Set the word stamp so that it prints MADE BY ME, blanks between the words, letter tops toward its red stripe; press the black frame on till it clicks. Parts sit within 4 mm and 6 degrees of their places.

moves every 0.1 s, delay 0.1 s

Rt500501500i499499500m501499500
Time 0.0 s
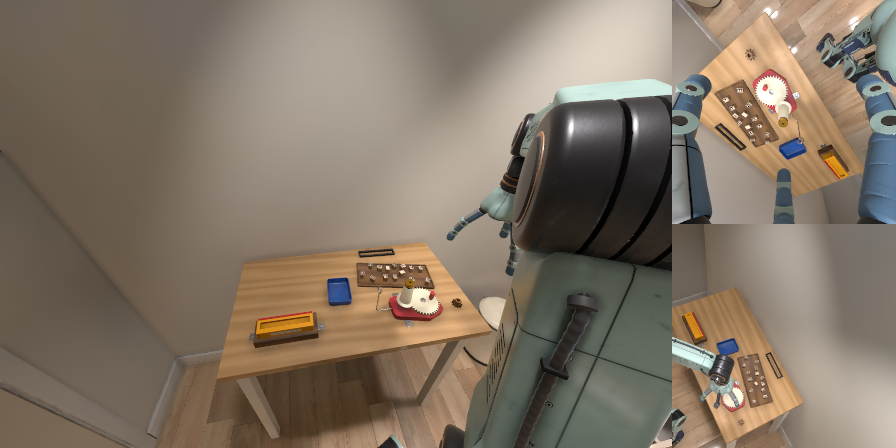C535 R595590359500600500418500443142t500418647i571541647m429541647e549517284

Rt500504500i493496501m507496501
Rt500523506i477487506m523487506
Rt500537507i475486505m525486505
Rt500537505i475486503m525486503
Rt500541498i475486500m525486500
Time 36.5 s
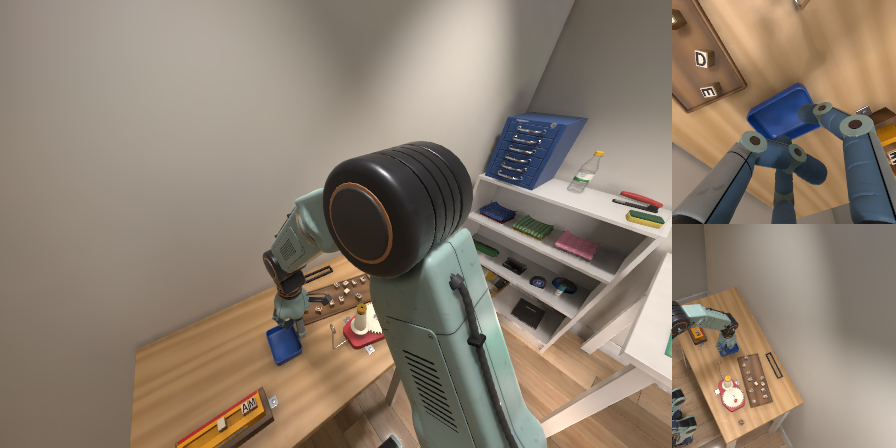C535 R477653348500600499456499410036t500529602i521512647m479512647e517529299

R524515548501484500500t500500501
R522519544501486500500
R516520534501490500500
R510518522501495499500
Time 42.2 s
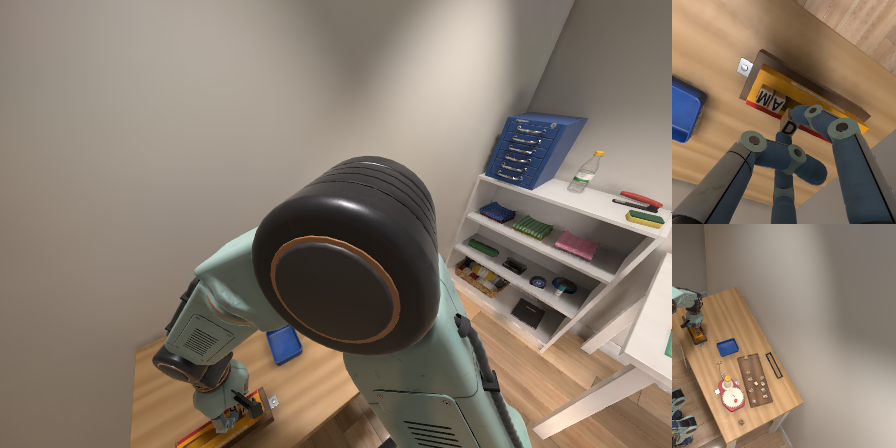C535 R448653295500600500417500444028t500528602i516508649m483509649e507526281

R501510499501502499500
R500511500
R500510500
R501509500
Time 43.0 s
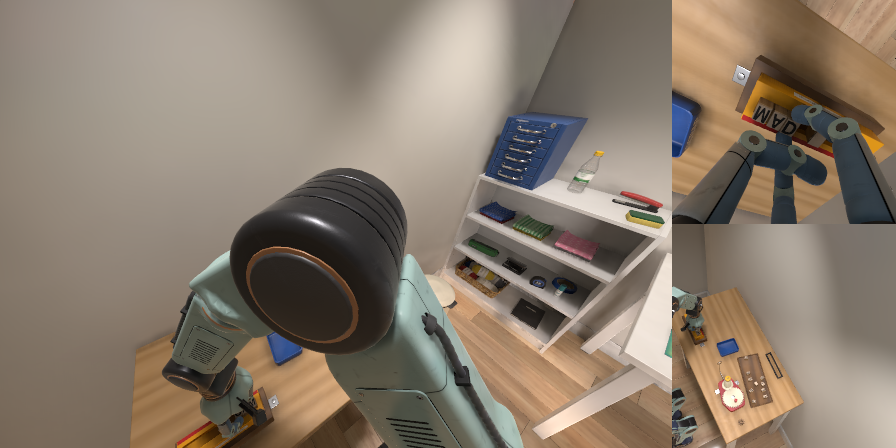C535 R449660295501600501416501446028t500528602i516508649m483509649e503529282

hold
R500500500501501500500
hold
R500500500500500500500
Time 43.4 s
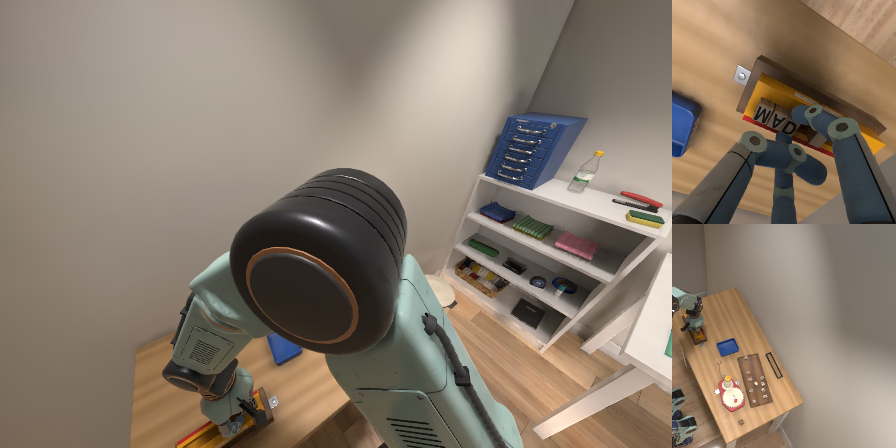C535 R449660295501600502416502446028t500528602i516508649m483509649e503529282

hold
hold
Rt500500501i503502500m498501500
Rm497502500
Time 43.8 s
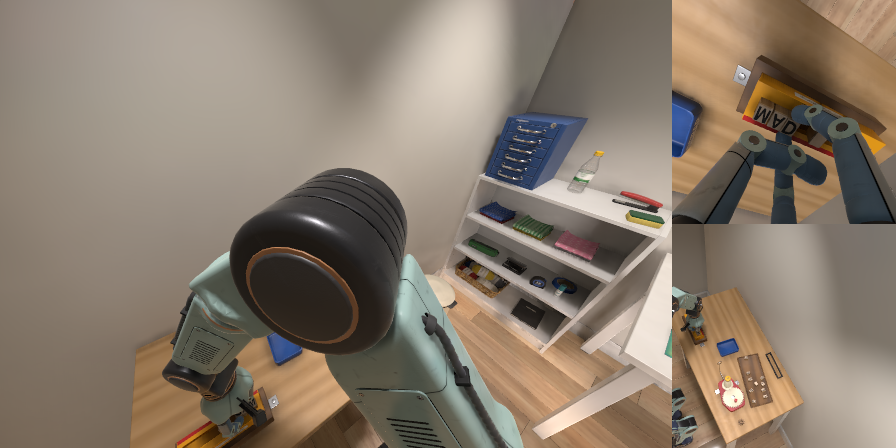C535 R449660295501600501416501446028t500528602i517508649m483509650e503529282

hold
Rt500500499i503502500
Rm498502500
Rt500500501i502502499m497502499
Rt500500501i502502500
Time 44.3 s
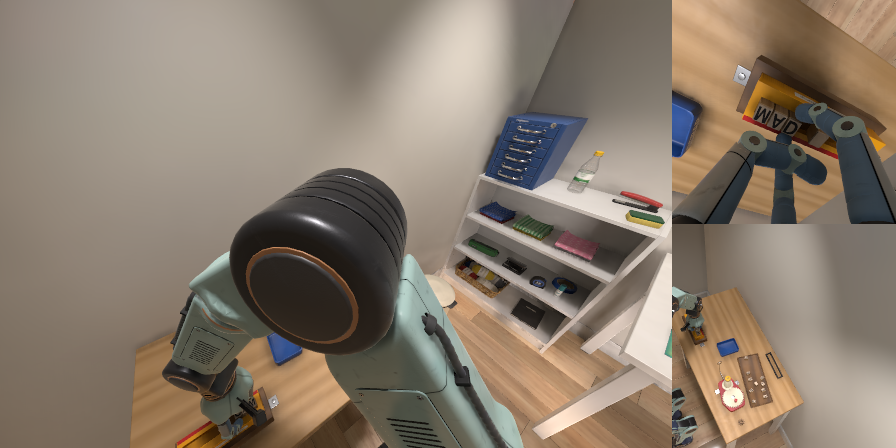C535 R449660295501600501416501446034t500528601i520511649m480511649e503529282

Ri502502500
Ri502502499
Rt500500499i502501499m499500499
hold
Ri500500499m500500499
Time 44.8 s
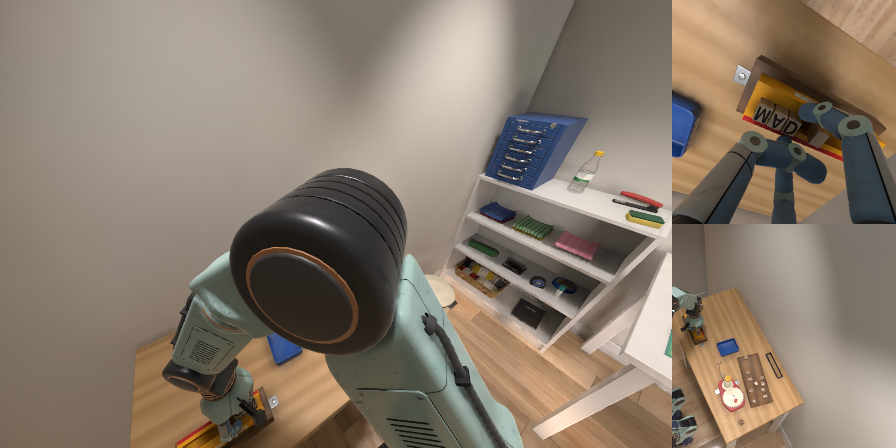C535 R449660295501600501416501446038t500529602i523513648m478513648e503529282

R500498500t500500501i499499499m501500499
R501489503t500500501
R502480508500501500500
R507481525500502500500
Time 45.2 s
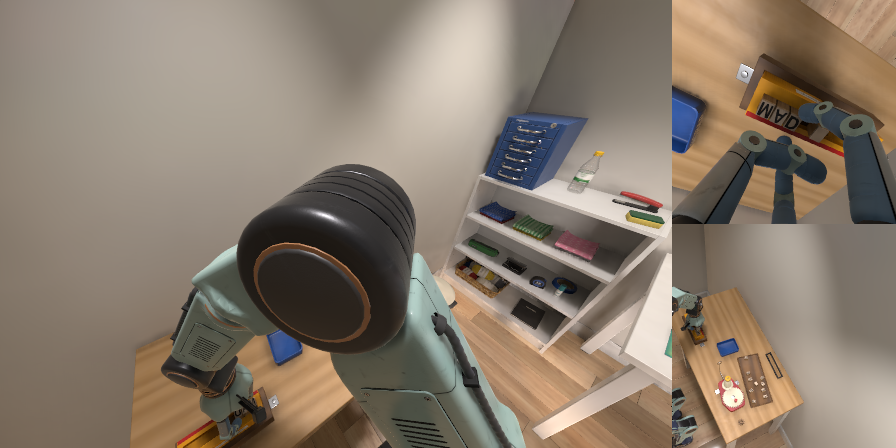C535 R449655297501600501415501447036t500528603i522512647m479512647e506527282

R512487542500504500500
R517494551500506500500t500500499
R522498553500508500500
R529499551500509500500
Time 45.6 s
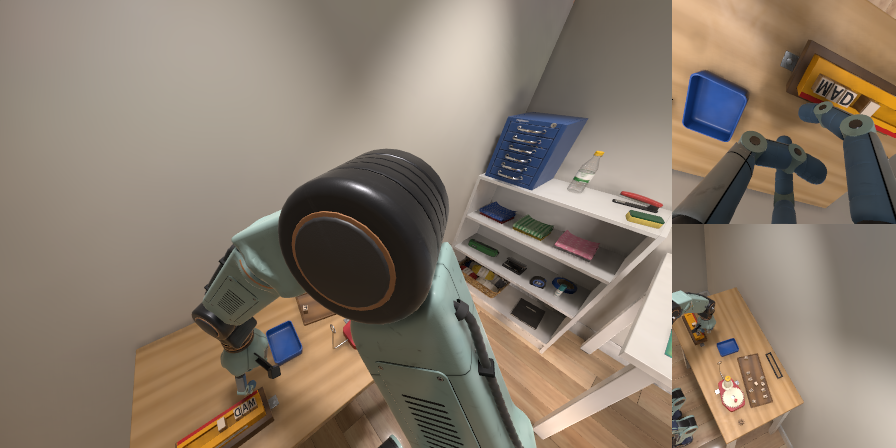C535 R456652317500600501411500454036t500529602i522512647m479512647e511527288

R535500548500509500500t500500501
R538500544501509499500t500500501
R540500543501509499500
R541500543500509500500
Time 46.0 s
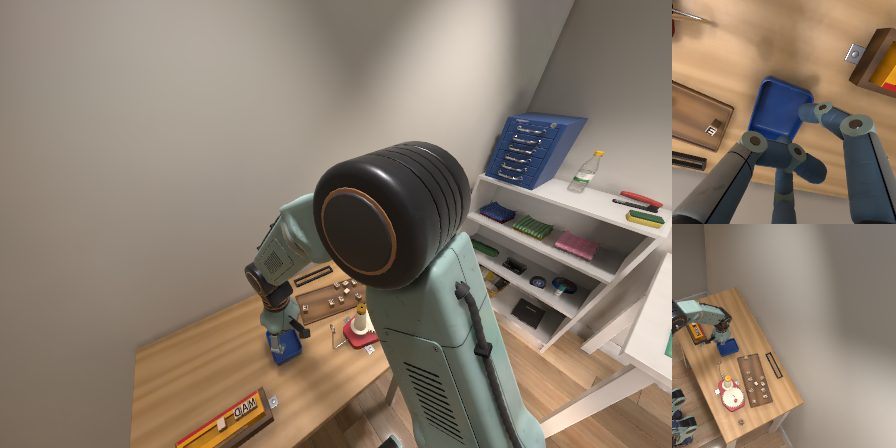C535 R472652338500600500406500467036t500529603i522512647m479512647e517527295

R542500542500510500500t500500499
R542500542501510499500
R542500542501509499500
R541500542500509500500
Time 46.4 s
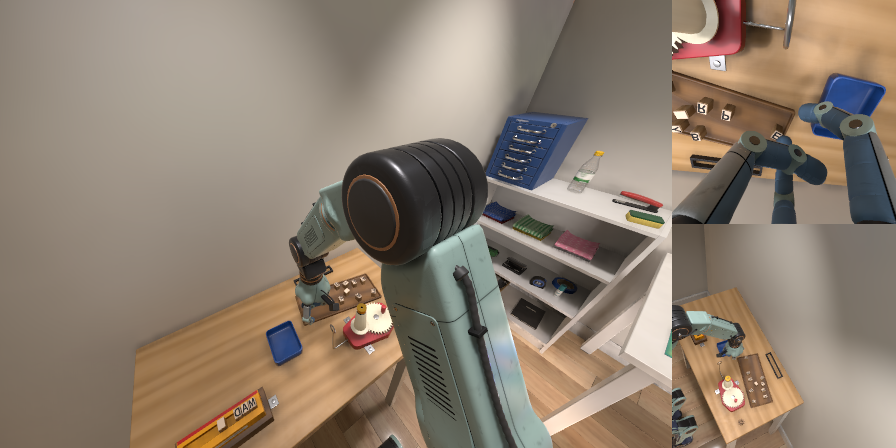C535 R491652357500600500402500481036t500529602i522512647m479512647e522528302

R542501543500510500500t500500501
R543502541500510499500
R545503539501509499500t500499500
R549506533501509499500t500500499
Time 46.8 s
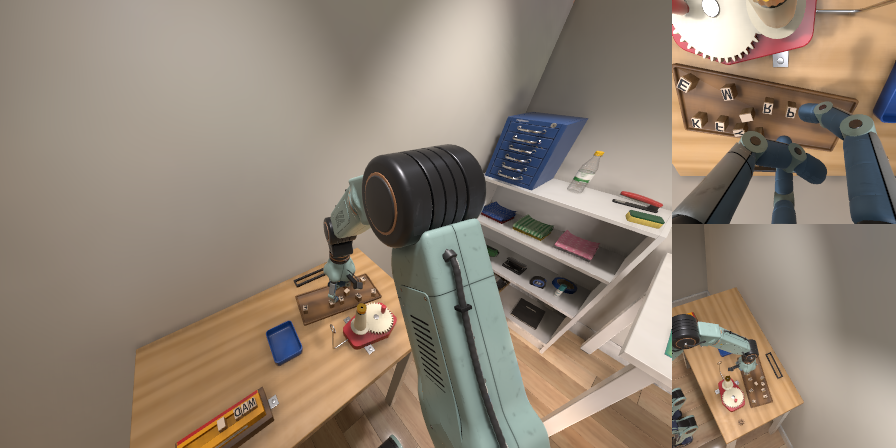C535 R510652376500600499400500495036t500528603i522512647m479512647e528533311

R550510526501509500500
R550514519501508500500t500500501
R547518514500506499500t500500501
R535519512500504499500
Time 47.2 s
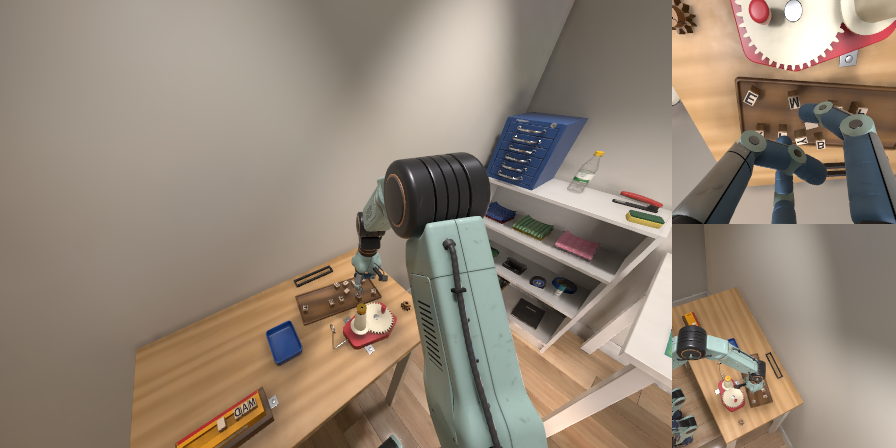C535 R531658385500600499400500507036t500528603i522512647m479512647e536537320

R521518510
R510511505t500500499
hold
hold
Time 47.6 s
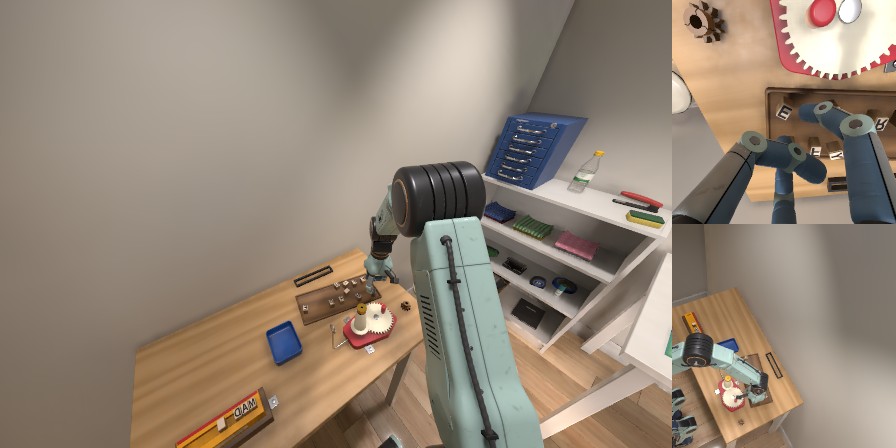C535 R537663388500600500400500508036t500528602i522512647m479512647e538541324

hold
Rt500500501
hold
R501503501
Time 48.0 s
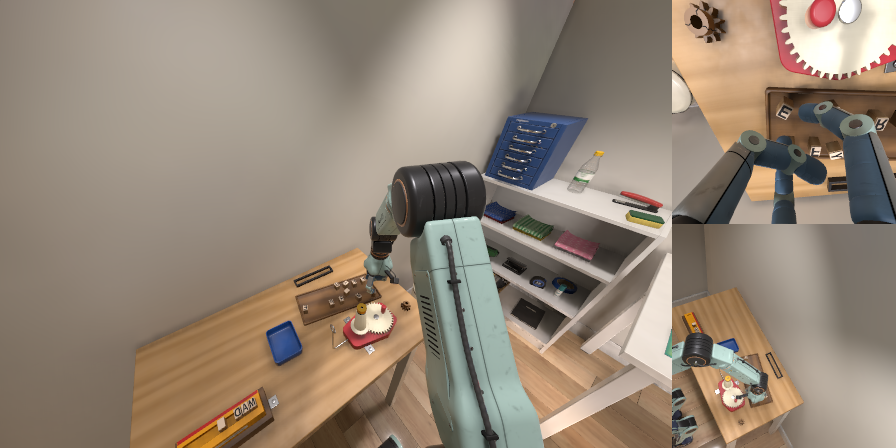C535 R537663388500600500400500508036t500528603i522512647m479512647e538541323

R504509501500501500500t500500499
R505513501
R504514501
R502512501t500500501
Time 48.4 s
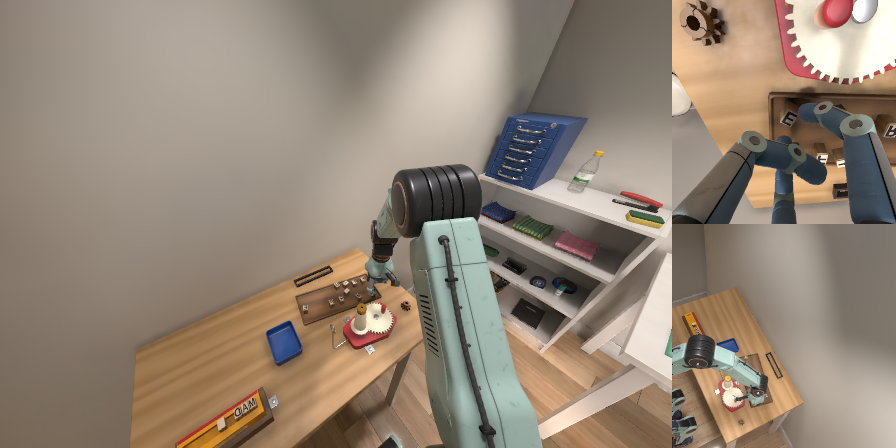C535 R539668388500600500400500509036t500528602i522512647m479512647e539543326

R500510500t500500501
R500506500
R500502500
hold
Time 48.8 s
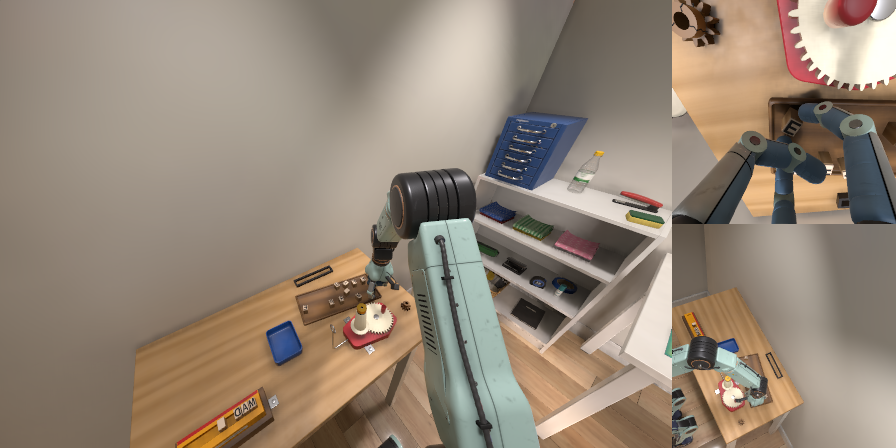C535 R539671388500600500400500509036t500528602i522512647m479512647e539545328

Rt500500499
hold
Ri497499501m503498501
Rt500500501
Rt500500501
Ri497498500m503498500
Rt500500499i497498500m503498500
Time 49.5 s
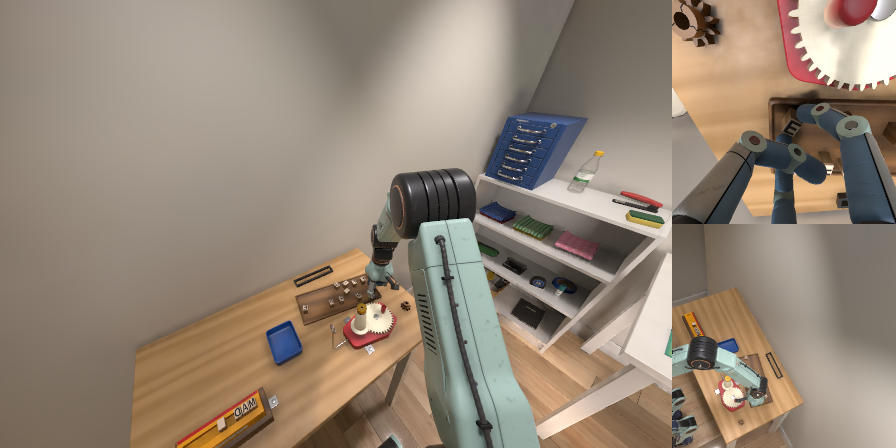C535 R539671388500600500400500509033t500528603i520511648m481511648e539545327

Ri497498500
Ri497498500m503498500
Rt500500501i496498500m503499500
hold
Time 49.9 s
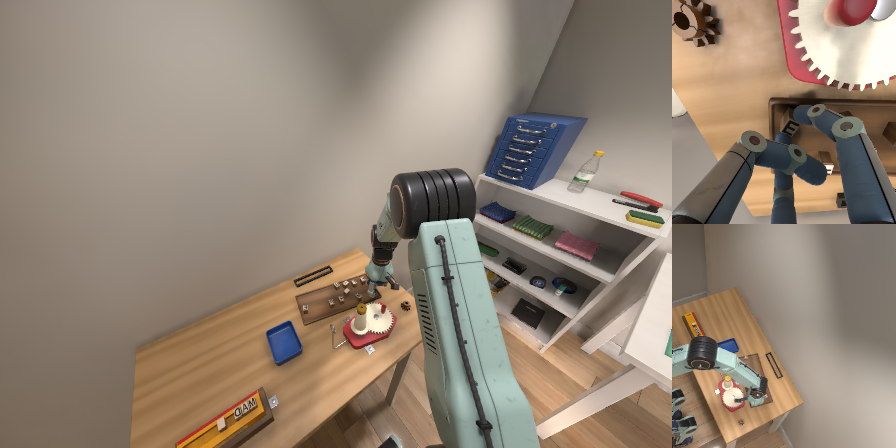C535 R539671388500600500400500509029t500528602i517509649m483509648e539545327

Ri495499499m504500500
Ri495499499
Rt500500499m505500499
R500501500
Rm505499499
R500499500
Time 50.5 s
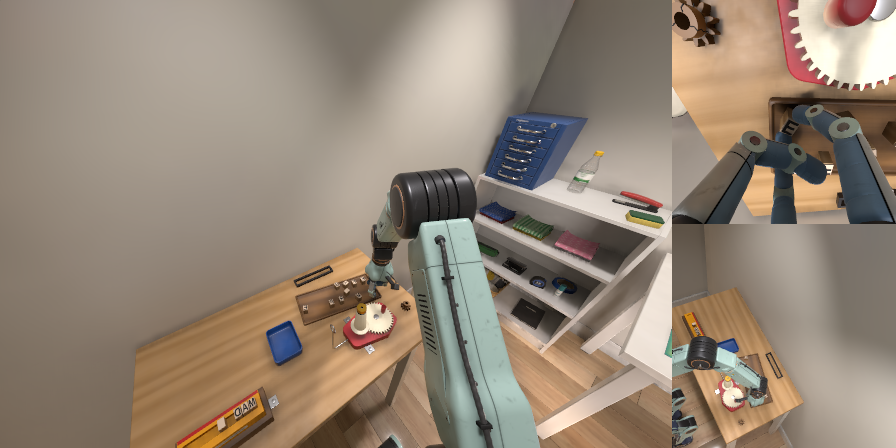C535 R539671388500600500400500509028t500529602i516509649m484509649e539545328

R500491500
R498480499
R488470496
R475465493500498500500
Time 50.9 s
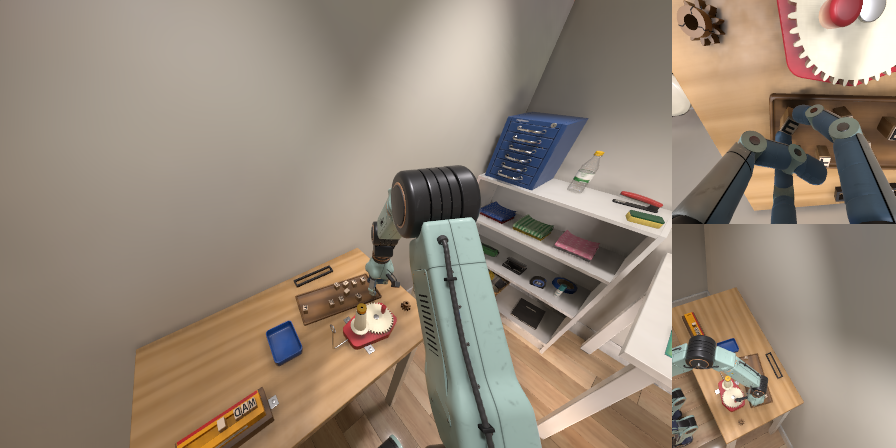C535 R538665388500600500400500509028t500528602i517509649m484509649e538540323

R462469489500496500500
R453476484500494500500
R449482478500492500500
R450487473500491500500
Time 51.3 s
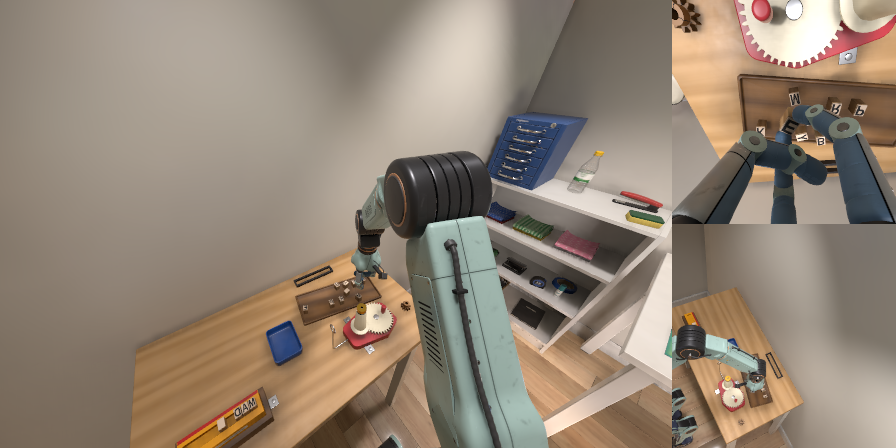C535 R521652382500600501400500502028t500529602i517509649m484509649e531533313

R452493467499491501500
R455497463499491501500
R457499460500490500500
R458500459500490500500
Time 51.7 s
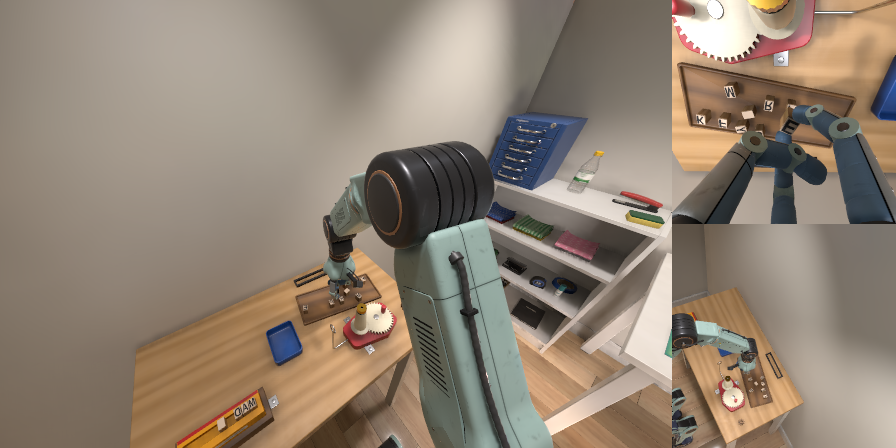C535 R500649366500600501401501488028t500528602i517509649m484509649e525529303

R458500458499491501500
R458500459499491501500
R458500459499490501500
R458501459499490500500
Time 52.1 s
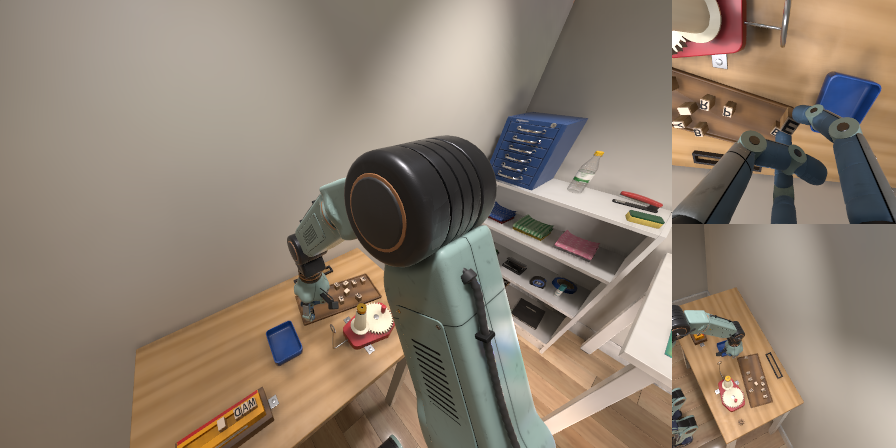C535 R481649348500600501404501474028t500529602i517509649m484509649e520526296

R457501458499491500500
R457501458499491501500
R459500458499490501500
R462500457500490501500
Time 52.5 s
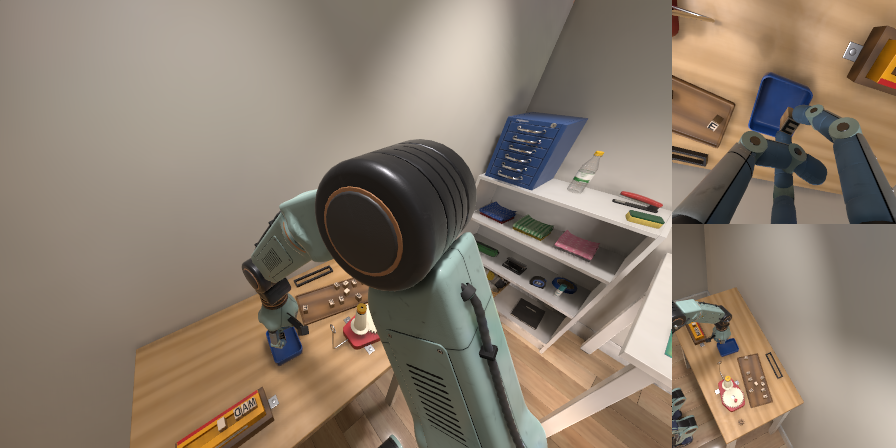C535 R463649329500600500408501460028t500528602i517509649m484509649e513526290

R466500452500491501500
R472500449499492500500
R479501448499493500500
R485503453499495501500
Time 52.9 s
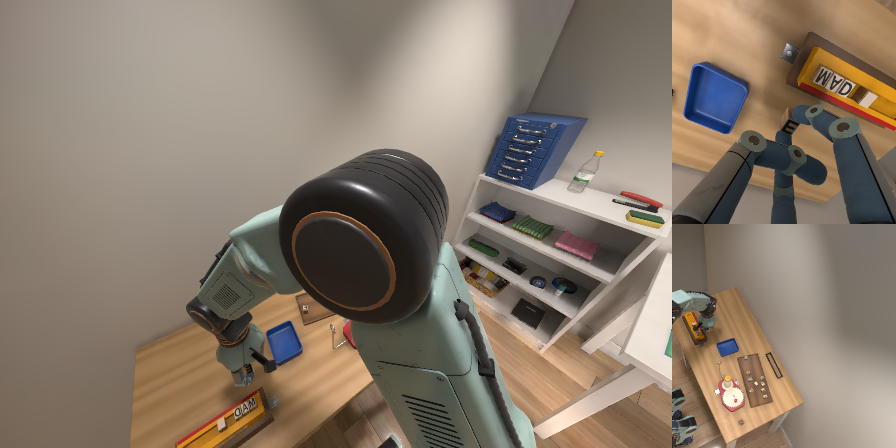C535 R449649307501600501415501448028t500528602i517509649m484509649e508526283

R488506465499497501500
R490508477499498500500
R494506489
hold
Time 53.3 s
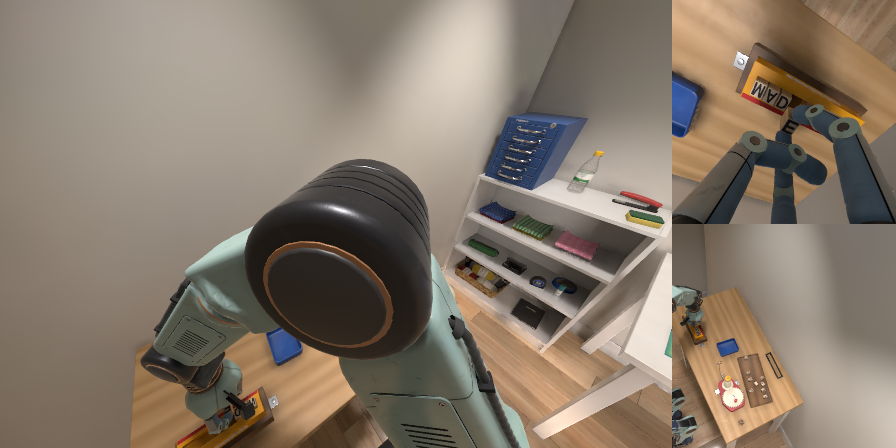C535 R444652293501600500417501444028t500529602i517509649m484509649e505527280

hold
hold
R501505500
R502509500501500500500
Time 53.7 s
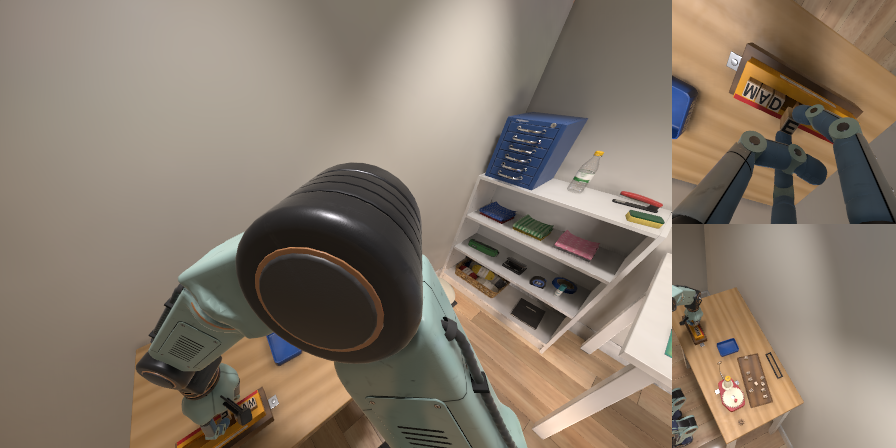C535 R444652293500600500417500444028t500528602i517509649m484509649e504527281

R501511500501501500500
R501511500501501500500
R501511501
R501510501
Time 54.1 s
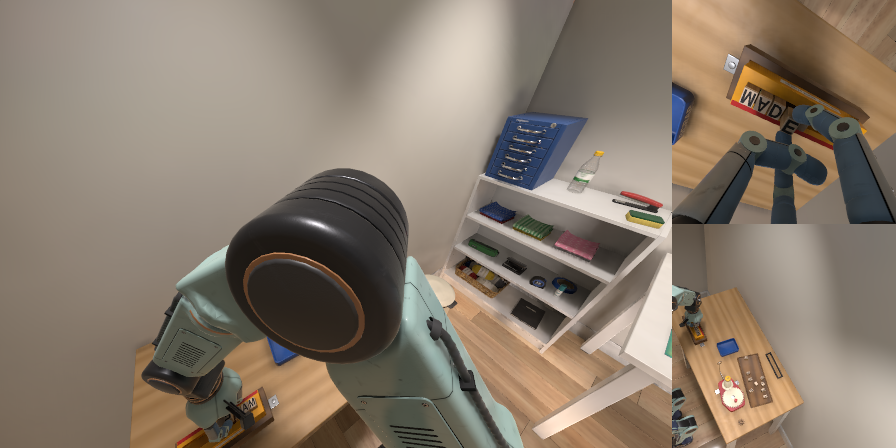C535 R445657293500600501417501445028t500529602i517509649m484509649e502529281

R502507502
R503504502
R502502501
hold
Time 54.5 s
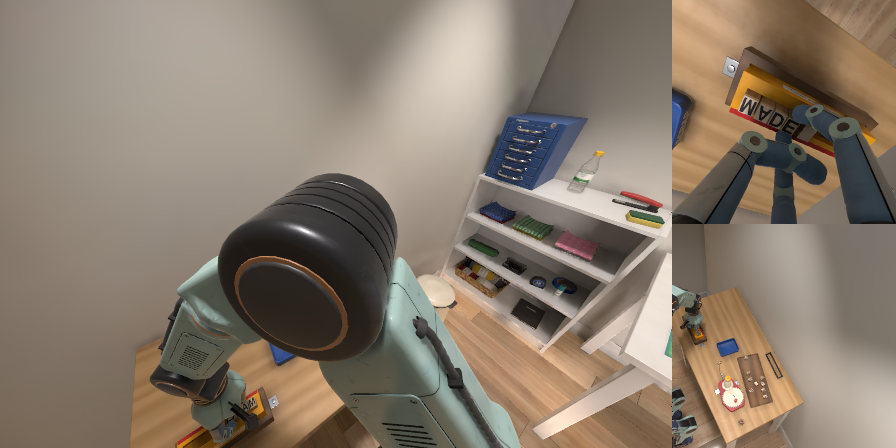C535 R446660293500600501417501445028t500528602i517509649m484509649e501530282

hold
Rt500500501i503502500m497502500
hold
hold
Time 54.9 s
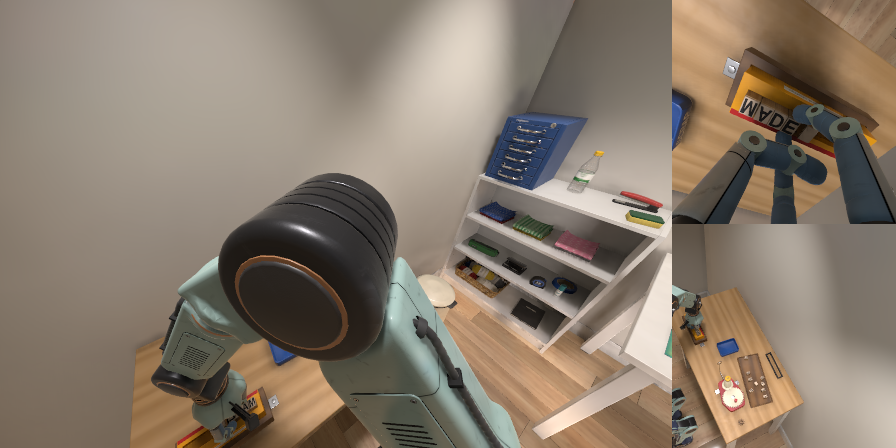C535 R446660293500600501417501445030t500529602i518510649m483510649e501530282

Ri503502500m497502500
Rt500500499
Ri503502500m497502500
hold
Ri502502499m497502499
Ri502502499
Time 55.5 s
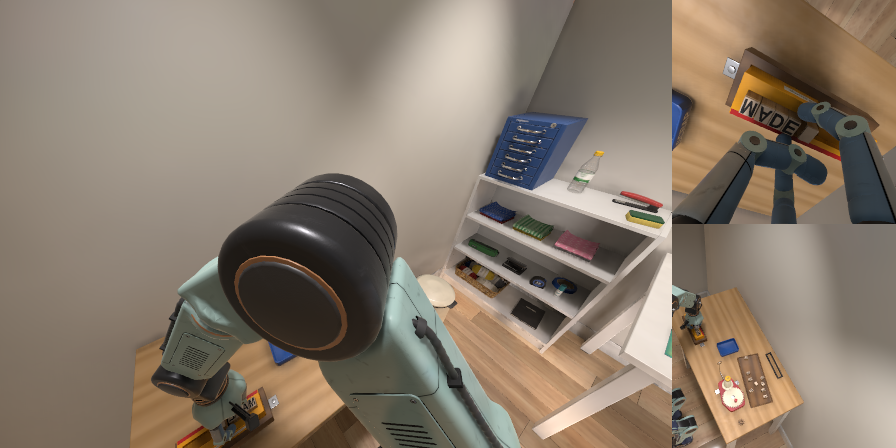C535 R446660293500600502417501445037t500529602i522513649m478512649e501530282

Ri501501499m498502499
Rt500500501i500500499m500500499
Rt500499500i499499499
R501498501m501499499
R502489502t500500499i499499499m501499499
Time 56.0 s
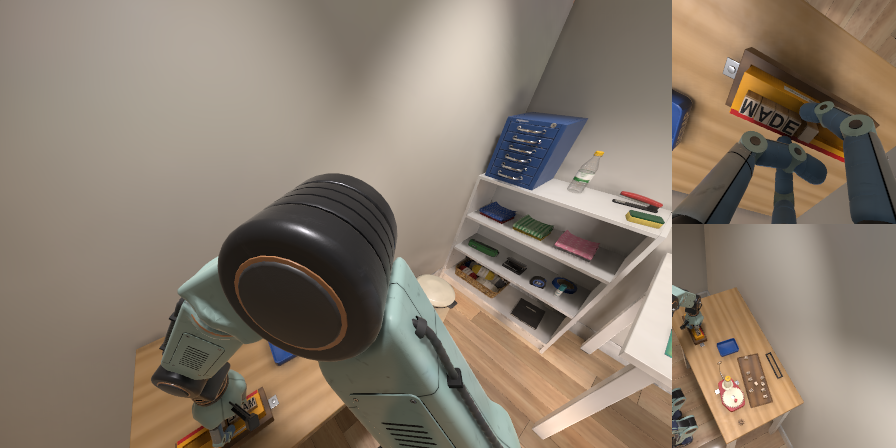C535 R446660293500600502417501445037t500528602i523513648m478513648e501530282

R504481506t500501501
R512481521
R521487536
R526493546500499500500
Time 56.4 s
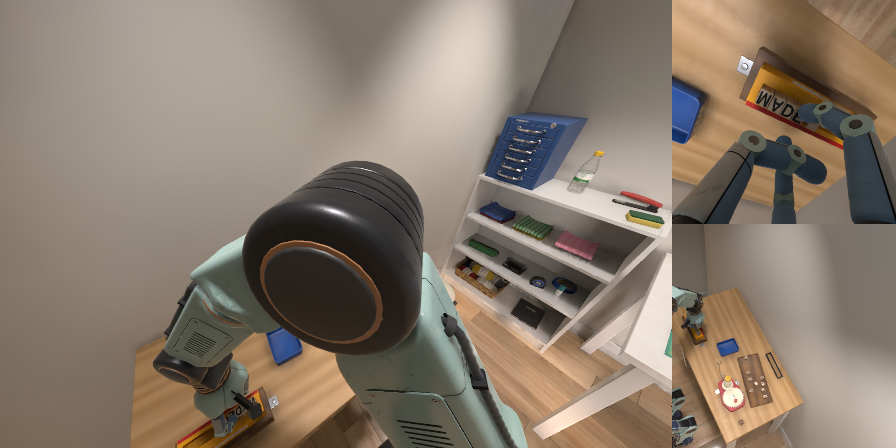C535 R450653300500600501417501445036t500529603i522512647m479512647e509526283

R528498549t500500499
R529500550500498499500
R529500551
R529500550500499500500
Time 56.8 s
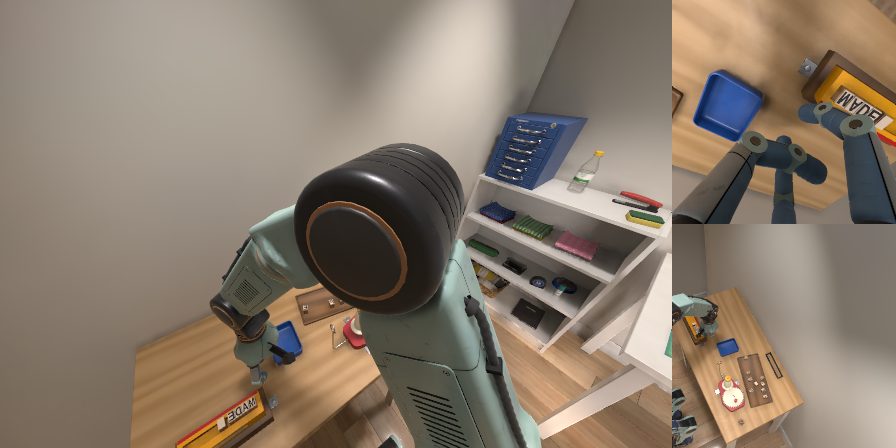C535 R461652322500600501418500443036t500529602i522512647m479512647e514526290

R529500551501498500500
R529500551
R529500551501499499500
R528500550500498499500
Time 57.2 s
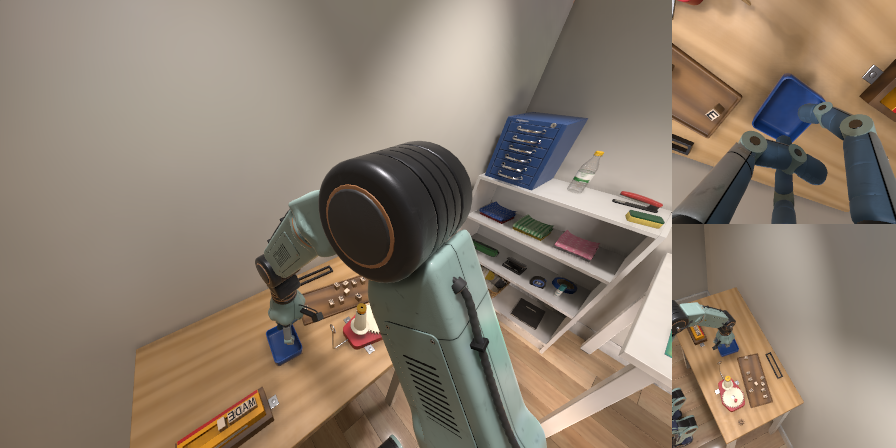C535 R474652344500600501419500441036t500529602i522512647m479512647e517528298

R528500551500498500500
R529501552
R529502551501499500500
R528506550500498499500
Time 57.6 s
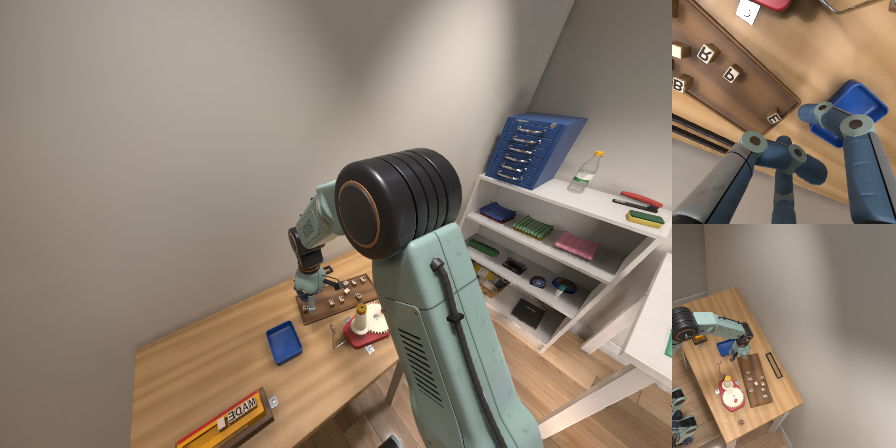C535 R487652367499600500420500439036t500529602i522512647m479512647e520534309

R527510549500498499500
R526515547
R523518541501499500500
R518520530
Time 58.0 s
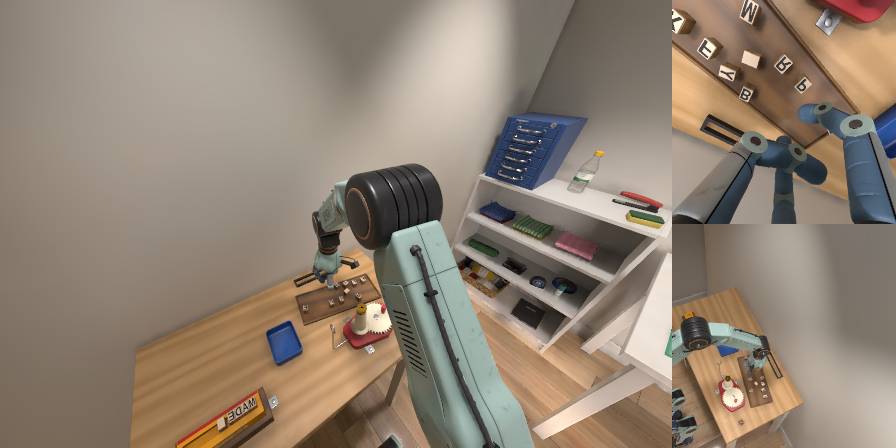C535 R498657388500600499422499437036t500529602i522512647m479512647e522545323

R511518520
R505511510
hold
hold
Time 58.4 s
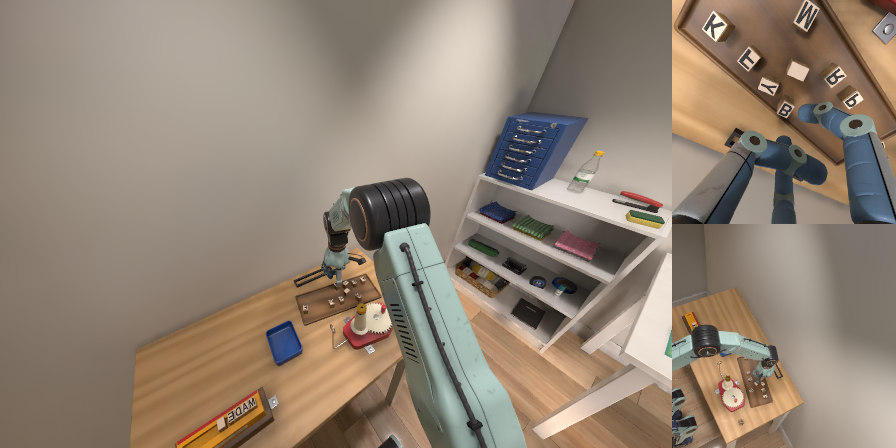C535 R503663396500600500422500437036t500529602i522512647m479512647e523549327

hold
hold
hold
R502506502500499500500
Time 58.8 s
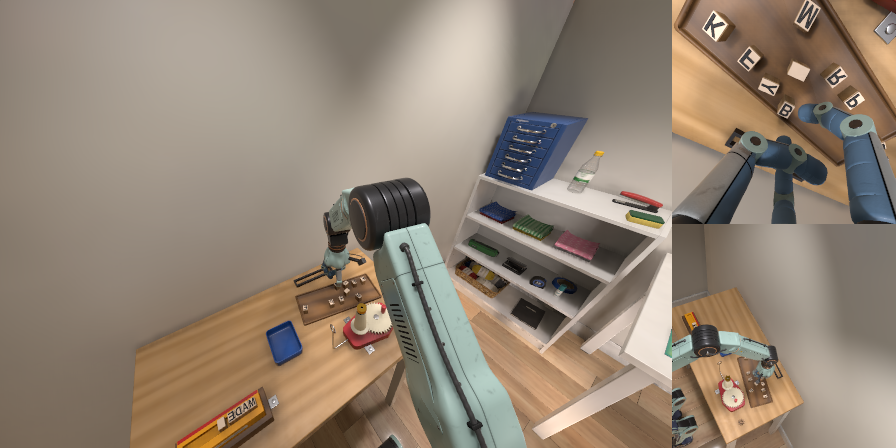C535 R503663396500600500422500437036t500529602i522512647m479512647e523549327

R504512504
R504515503
R502514502
R501511500
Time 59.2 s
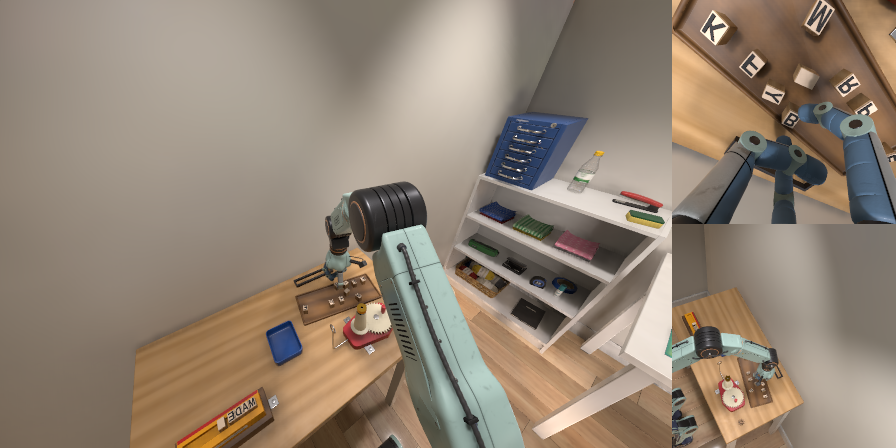C535 R504669397500600500423500436036t500529602i522512647m479512647e523553330

R500507500
R500504500
hold
hold
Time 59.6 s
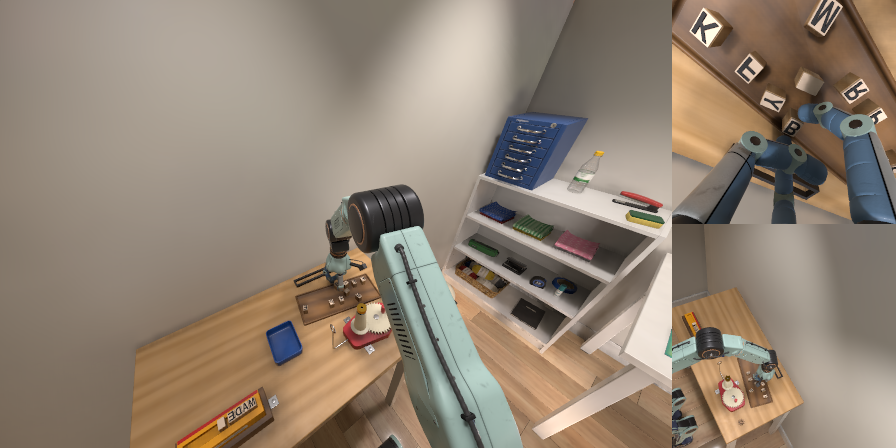C535 R504671397500600500423500436036t500529602i522512647m479512647e523554331

hold
Ri497499501m503499501
hold
hold
Ri497498501m503498501
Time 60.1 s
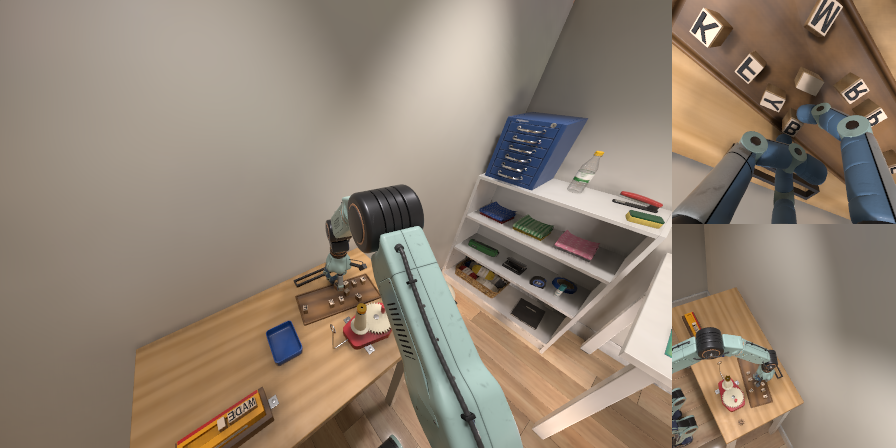C535 R504671397500600500423500436033t500529602i519511648m481511648e523554331

hold
Ri497498500m503498500
Ri496498499m504497499
Ri496497499m505497499
Ri495498499
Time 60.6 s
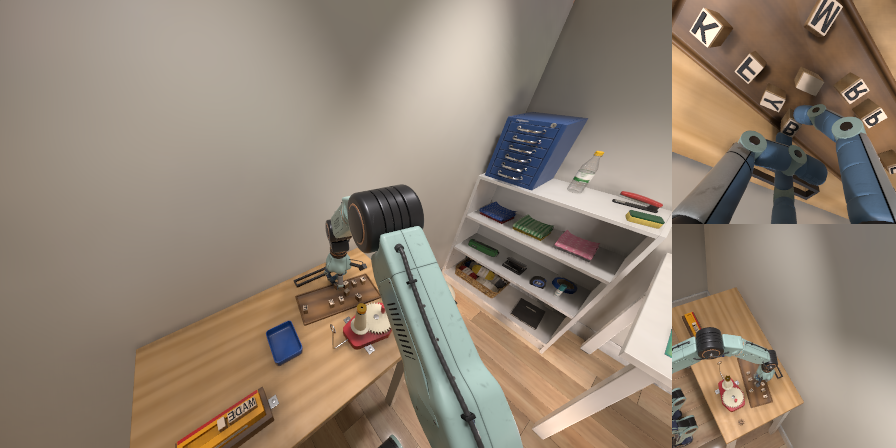C535 R504671397500600500423500436029t500529602i517510648m483509648e523554331

Rm505499499
hold
hold
R500490500
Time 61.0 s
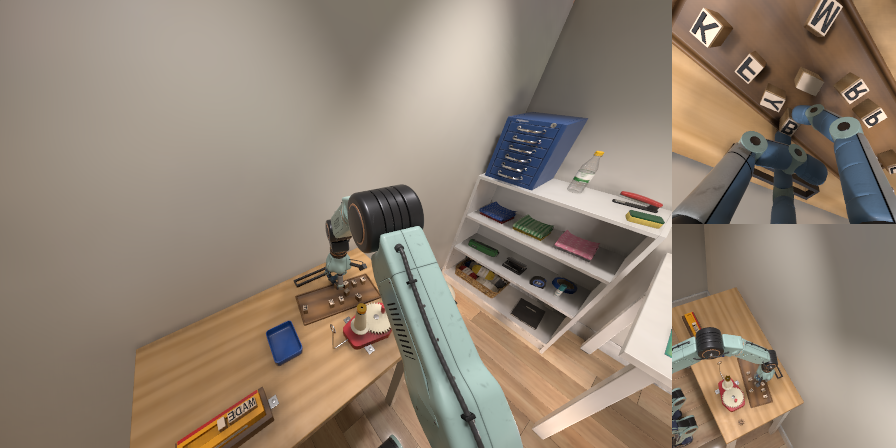C535 R504671397500600500423500436028t500529602i517508649m484508649e523554331

R499479498
R494469489
R487463479
R479467466500500500500
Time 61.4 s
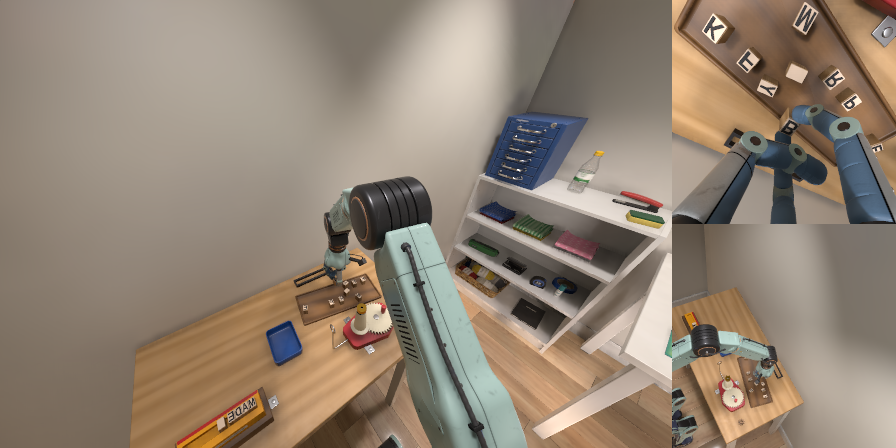C535 R501659392500600500423500436028t500529602i517508649m484508649e523545324

R473474457500501500500
R470482452
R469489450499501500500
R468494449499502500500
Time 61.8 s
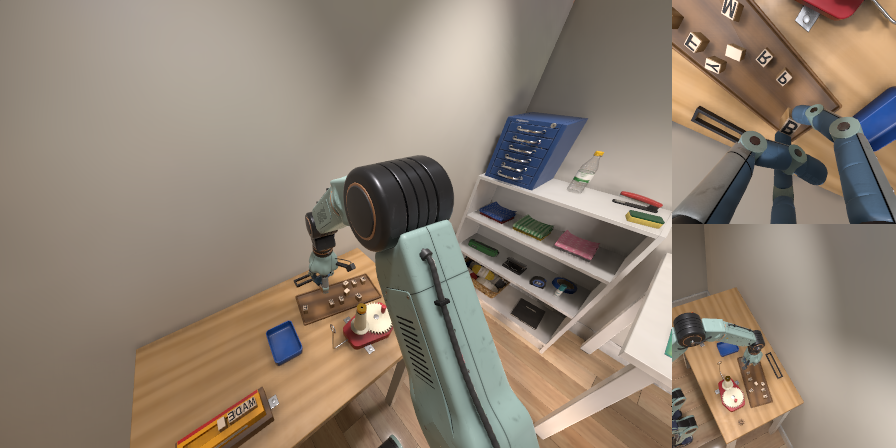C535 R489650372500600501422501438028t500529602i517508649m484508649e520534309

R468498450
R468500449499501500500
R468500449499502500500
R469500449
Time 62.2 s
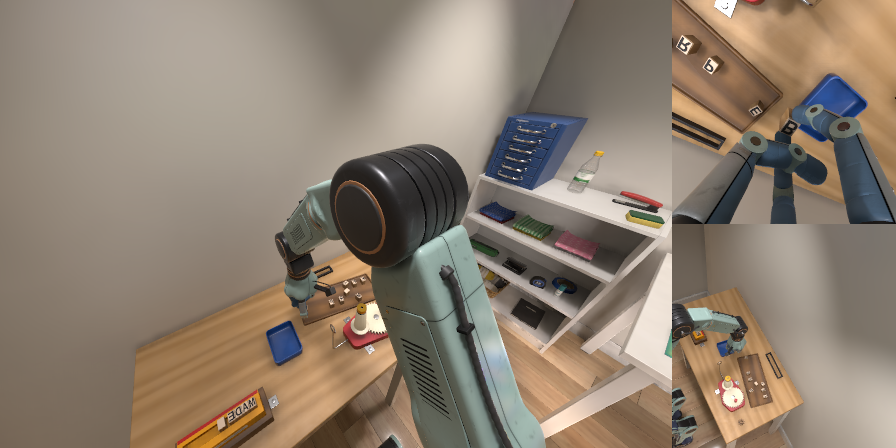C535 R475649349501600501420501440028t500529602i517508649m484508649e517528298

R468501449499501501500
R468501449499501501500
R468500450499502501500
R467500449
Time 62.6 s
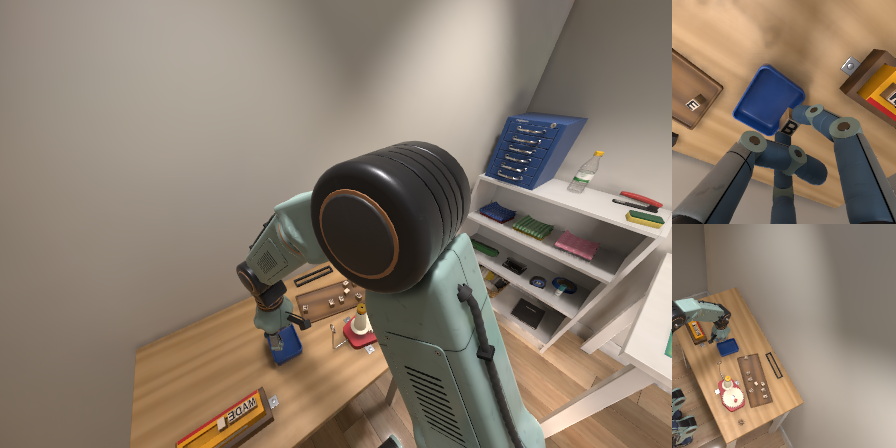C535 R461649326500600501419500441028t500529602i517508649m484508649e514526290

R468500449499502500500
R468500450
R468501451
R469502452500501501500
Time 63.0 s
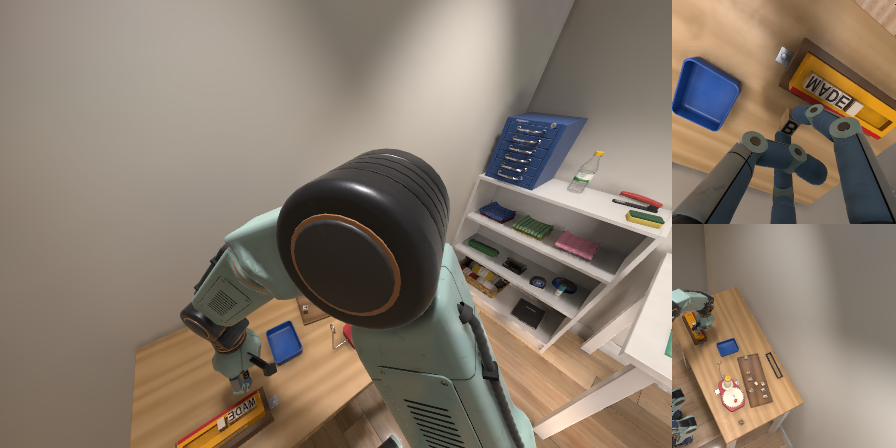C535 R447649304500600501418501443028t500529602i517508649m484508649e508526283

R472503456
R478506467
R485509479
R493507489
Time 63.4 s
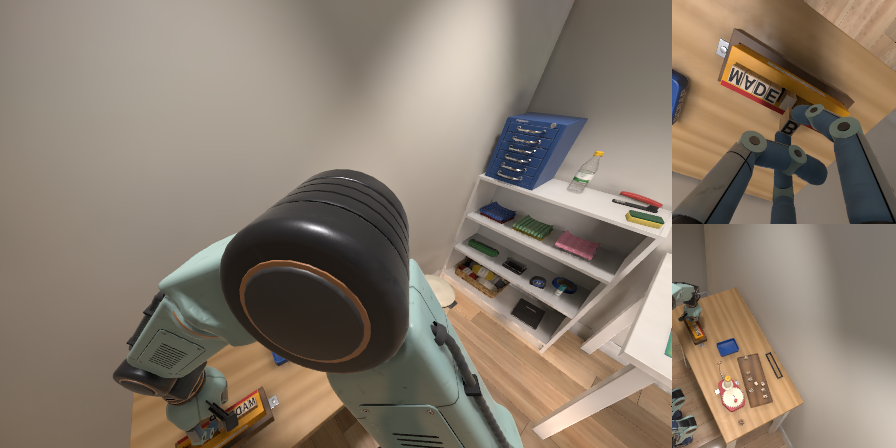C535 R438652289500600501417501444028t500529602i517508649m484508649e501529279

hold
R500500500
R500500501499500500500
hold
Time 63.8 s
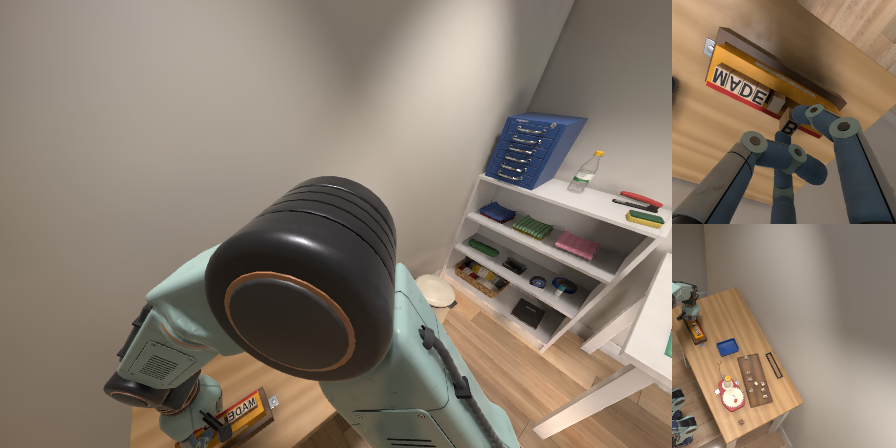C535 R437653288500600500417500444028t500529602i517508649m484508649e501529279

hold
R501505500
R501510500500499500500
R501512500
